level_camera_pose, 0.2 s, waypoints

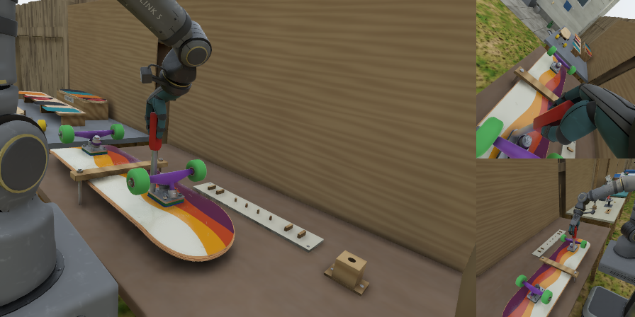R -168 143 623, 0 100 -1, -60 1 80, 22, tips 11 22 104, 18 56 106, 3 57 105. Base. Camera 377, 4 28 96, 99 -14 0
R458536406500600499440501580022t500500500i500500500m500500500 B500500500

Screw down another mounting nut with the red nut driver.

R458536406500600500494500600007t503516496i499488497m500495499
